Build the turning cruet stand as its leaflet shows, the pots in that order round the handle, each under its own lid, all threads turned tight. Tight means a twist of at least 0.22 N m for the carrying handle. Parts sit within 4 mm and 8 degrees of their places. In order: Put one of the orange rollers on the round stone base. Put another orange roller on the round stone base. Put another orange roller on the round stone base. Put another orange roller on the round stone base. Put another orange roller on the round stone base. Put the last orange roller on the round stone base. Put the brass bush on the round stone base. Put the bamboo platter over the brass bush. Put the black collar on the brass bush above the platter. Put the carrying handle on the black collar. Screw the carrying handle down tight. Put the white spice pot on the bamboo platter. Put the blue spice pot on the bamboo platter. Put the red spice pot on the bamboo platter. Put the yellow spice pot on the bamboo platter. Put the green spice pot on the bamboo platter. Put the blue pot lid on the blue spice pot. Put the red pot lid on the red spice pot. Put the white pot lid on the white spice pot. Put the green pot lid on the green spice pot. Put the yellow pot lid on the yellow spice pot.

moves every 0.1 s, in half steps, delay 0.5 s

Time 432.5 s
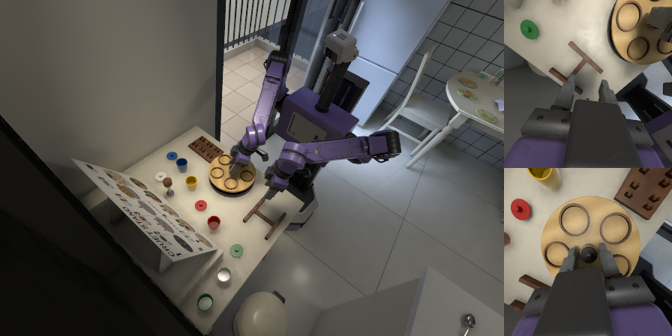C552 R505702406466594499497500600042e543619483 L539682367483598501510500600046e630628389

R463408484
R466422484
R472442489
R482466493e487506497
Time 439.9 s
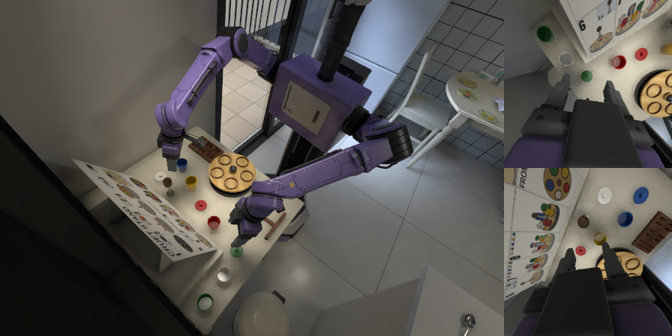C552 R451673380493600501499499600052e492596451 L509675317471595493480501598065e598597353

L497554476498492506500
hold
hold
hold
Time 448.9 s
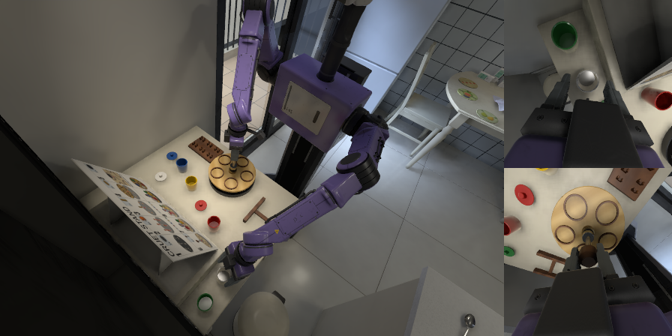C552 R506681406500600500500500600033e513569468 L506703300465593486463500593065e589618349

R505506504
hold
R506504502
R504506501
hold
R504504498
hold
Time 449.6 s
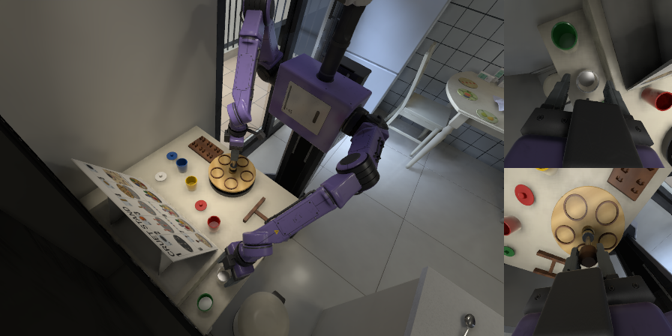C552 R506681406500600500500500600033e514569468 L505703300465593486463500593065e589618349

R501506498
hold
R500504497
R498504496
R497506497
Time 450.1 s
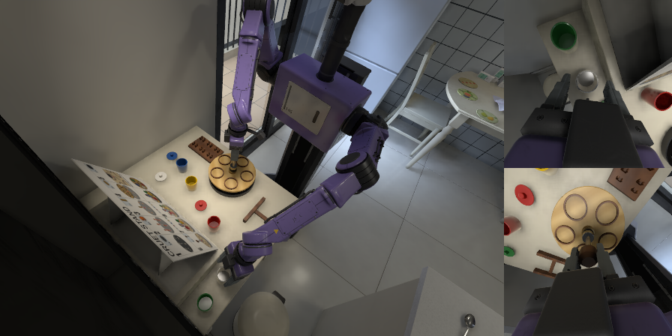C552 R506681406500600500500500600033e514569468 L505702300465593486463500593065e589618349

hold
R496504499
R494504500
hold
R493506502
hold
R493506505
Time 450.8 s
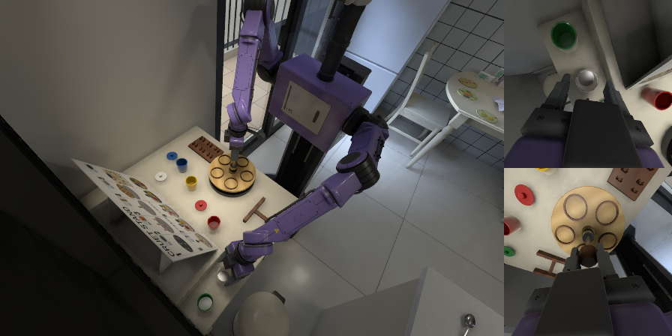C552 R506681406500600500500500600033e514569467 L506702300465593486463500593065e589618349

hold
R493506508
R495506509
hold
R498506509
R499506510
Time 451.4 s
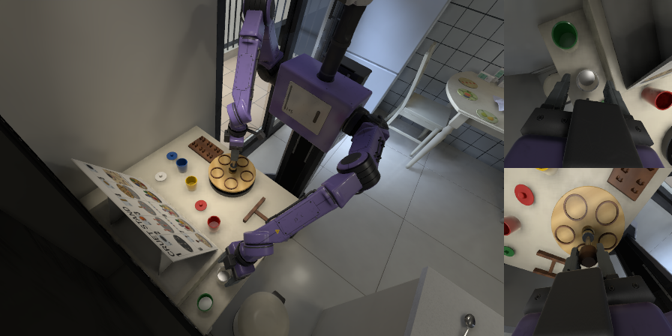C552 R506681406500600500499500600033e513569468 L506702300465593486463500593065e590618349

R501506508
R503506505
R503506503
R504506501
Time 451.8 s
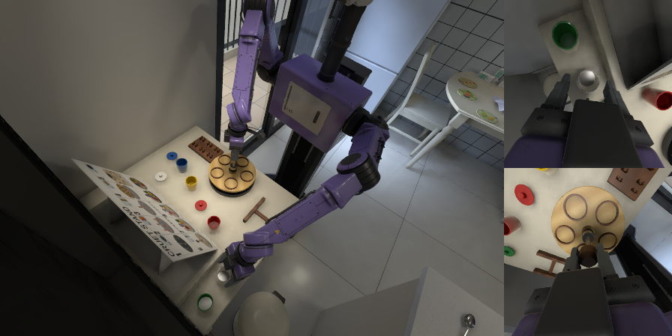C552 R506681406500600500500500600033e513569468 L506703300465593486463500593065e589618349

R504506498
R503506497
hold
R501504496
R503504497
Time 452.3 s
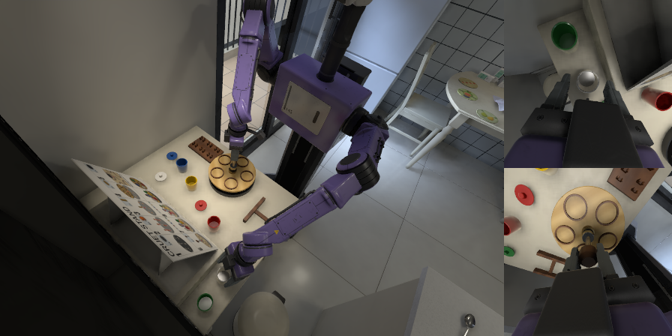C552 R506681406500600500500500600033e514569468 L505703300465593486463500593065e589618349

R505506497 L501500498
R507504495
R505504494
R505504491
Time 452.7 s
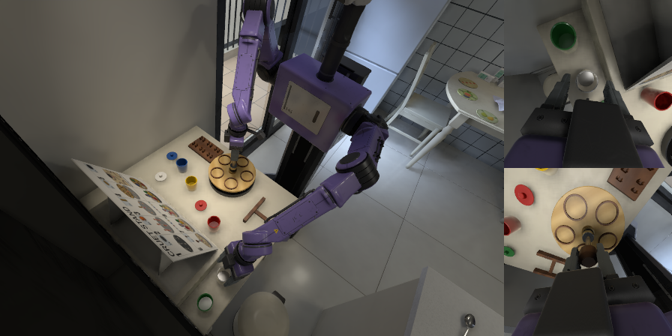C552 R506681406500600500500500600033e514569467 L505702300465593486463500593065e589618349

R508504491 L501502498
R508504488 L500502497
hold
R504506493
R501506496
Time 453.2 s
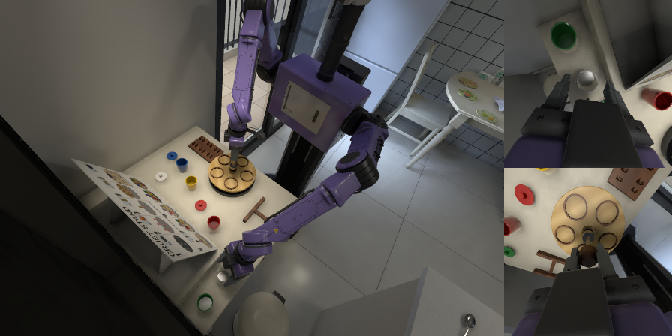C552 R506681406500600500500500600033e514569467 L505702300465593486463500593065e590618349

R503508497
hold
hold
R501506496
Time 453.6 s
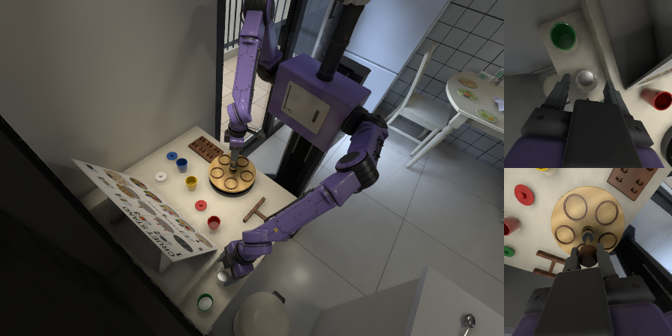C552 R506681406500600500500500600033e514569467 L505702300465593486463500593065e589618349

hold
hold
R501504496
hold
hold
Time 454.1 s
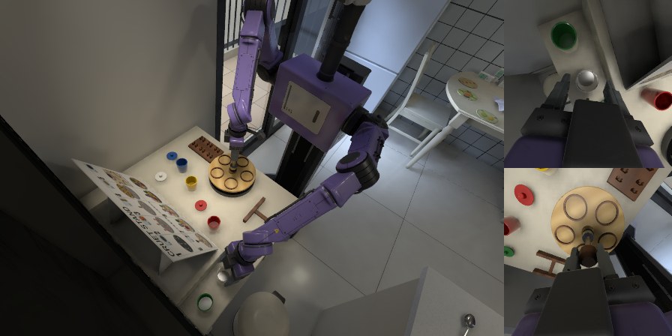C552 R506681406500600500500500600033e514569467 L505702300465593486463500593065e589618349

R499504502
R499502502
R501498498
R503498497
R504500495
R504502495
R504504495
hold
R502504494
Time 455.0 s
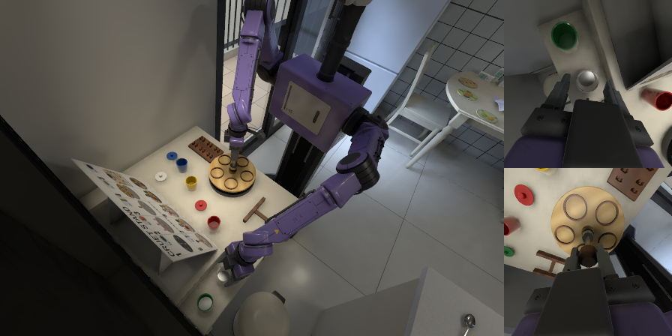C552 R506681406500600500500500600033e514569467 L506703300465593486463500593065e589618349

R505506491
R506504490
R506504487
R505504485
R503504487
